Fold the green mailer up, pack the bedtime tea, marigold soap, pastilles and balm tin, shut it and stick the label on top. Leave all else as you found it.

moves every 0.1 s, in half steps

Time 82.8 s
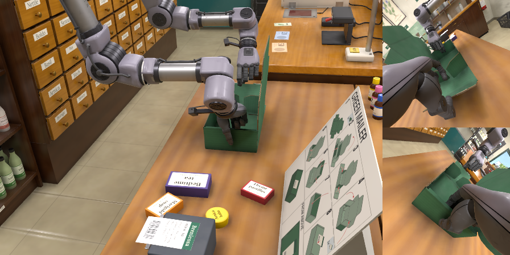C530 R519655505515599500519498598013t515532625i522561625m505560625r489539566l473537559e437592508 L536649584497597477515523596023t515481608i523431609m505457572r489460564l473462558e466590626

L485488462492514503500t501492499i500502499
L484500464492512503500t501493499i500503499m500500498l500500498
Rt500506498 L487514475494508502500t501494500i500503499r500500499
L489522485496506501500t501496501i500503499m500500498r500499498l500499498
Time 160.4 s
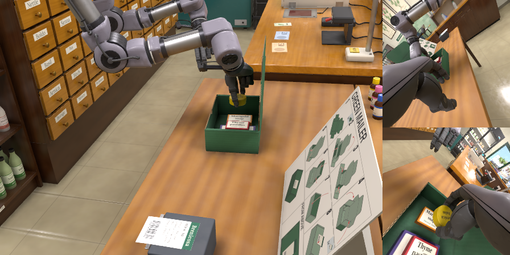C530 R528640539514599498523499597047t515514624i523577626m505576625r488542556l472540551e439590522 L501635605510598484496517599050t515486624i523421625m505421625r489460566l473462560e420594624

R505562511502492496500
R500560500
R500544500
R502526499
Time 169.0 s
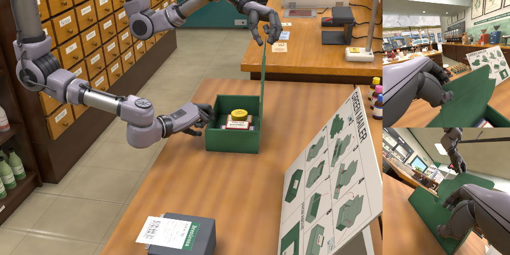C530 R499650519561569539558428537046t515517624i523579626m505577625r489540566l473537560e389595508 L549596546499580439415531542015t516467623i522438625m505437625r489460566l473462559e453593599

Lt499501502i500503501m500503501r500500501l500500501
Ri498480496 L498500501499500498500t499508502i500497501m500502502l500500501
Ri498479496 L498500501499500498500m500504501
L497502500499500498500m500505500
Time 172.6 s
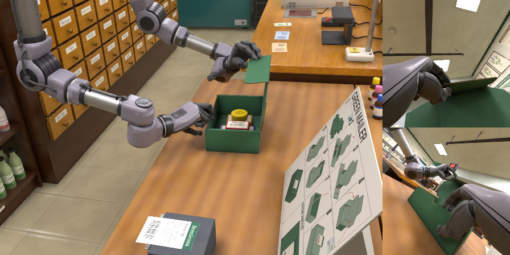C530 R500650520561569540558427537044t515517624i523577625m505577625r489540566l473537560e390595508 L541611548552504415496600502002t515458622i521442624m505440627r488457556l472461551e455592618

Ri498477495 L473482507504502509500t500504500i500498499m500498499
L479480508505502511500t500510501i501492500m500492498r500501504l500501503
L484480509505502514500t500514502i501486500m500490498r500501505l500501504
Ri498477495 L489482513505502514500t500516502i502481500m500489499r500501505l500501506
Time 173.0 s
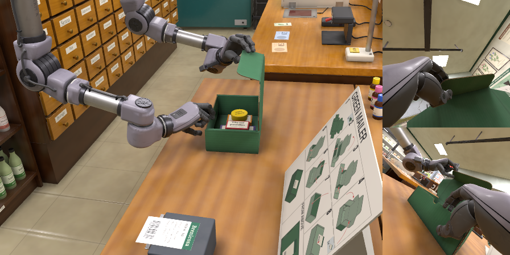C530 R499650520561569540558427537045t515517624i523577625m505577625r489540566l473537560e390595508 L536607550551512415487599506018t515466622i522433624m505433625r488458559l473462553e445594624

Rt500499500 L493482517507500513500t500515502i501485501m500490500r500501505l500501505
L496482525509500516500t500514501i501489501m500490500r500501505l500500504
L500486534508500519500t500513501i501493501m500491500r500501504
L507490544510500520500i500497500l500500502
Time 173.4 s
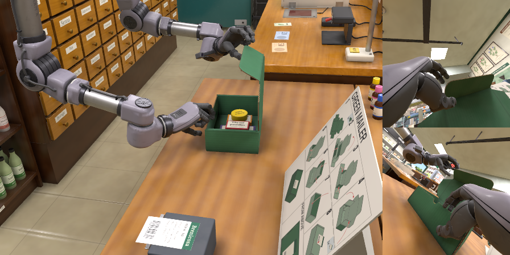C530 R499650520561569540558427537045t515517624i523577625m505577625r489540566l473537560e390595508 L536604555548523415476596512050t515484624i524416625m505421625r489459565l473462558e440592632

L513492549512500523500
L522494558518500536500i500502500r500500501
L532500561518500549500i500502500
L544512554508498556500
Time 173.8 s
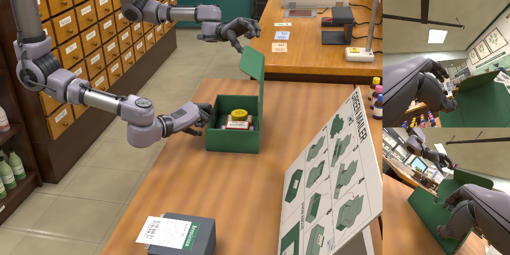C530 R499650520561569540558427537045t515517624i523577625m505577625r489540566l473537560e390595508 L540604567538544419452584523057t515489625i524417625m505418625r489460566l473462560e440587646

L552528541496494562500i500501500
L556546524481492563500
L558558512472490564500
L557562508468488565500
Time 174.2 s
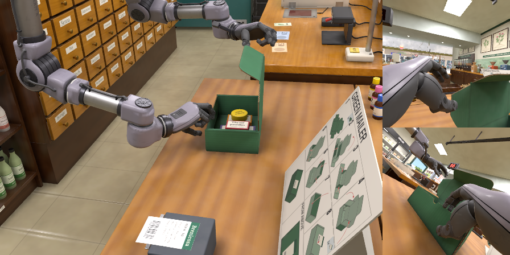C530 R499650520561569539558427537045t515517624i523577625m505577625r489540566l473537560e389595508 L552613574519548414417555512056t515489625i524418625m505418625r489460566l473462560e447588642

L556562506467488563500
L556562506468488562500
L551558505470490558500
L535544504478492545500
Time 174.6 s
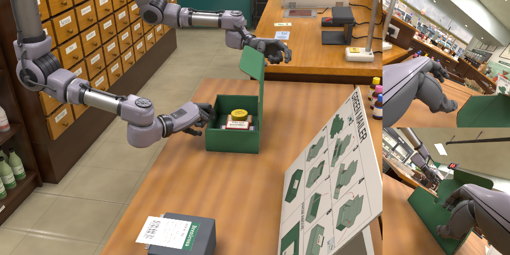C530 R499650520561569539558427537045t515517624i523577625m505577625r489540566l473537560e389595508 L564625575508531405401514496056t515489625i524418625m505418625r489460566l473462560e460588633

L522528504487494529500
L510514503
L501506502500500503500
hold
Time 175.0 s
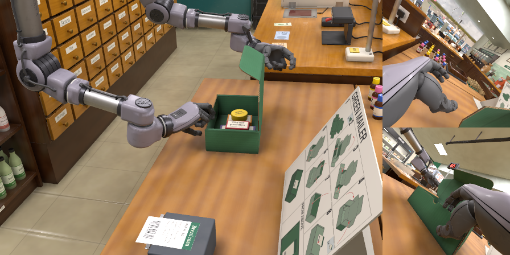C530 R499650520561569540558427537045t515517624i523577625m505577625r489540566l473537560e389595508 L567628575506525403400500494056t515489625i524418625m505418625r489460566l473462560e464587631

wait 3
L497502500
hold
hold
L490502480
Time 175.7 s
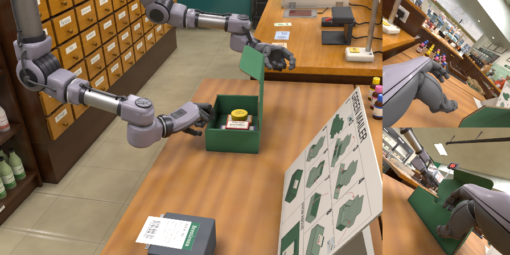C530 R499650520561569540558427537045t515517624i523577625m505577625r489540566l473537560e390595508 L567628575506526404400500494056t515489625i524418625m505418625r489460566l473462560e464587631

L482502461
L469500463
L455500478
L443502492
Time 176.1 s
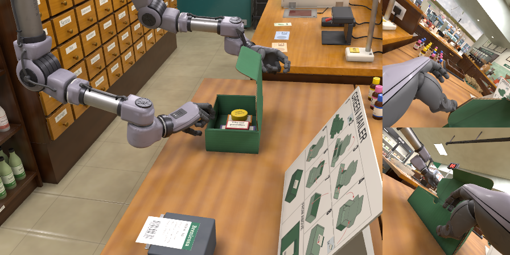C530 R499650520561569540558427537045t515517624i523577625m505577625r489540566l473537560e389595508 L559628569506526404400500494055t515488625i524418625m505418625r489460566l473462560e457590628

L435502495
L437500484500502500500t500502499
L445500468500504500500t500502499i500501500
L462502451498510501500
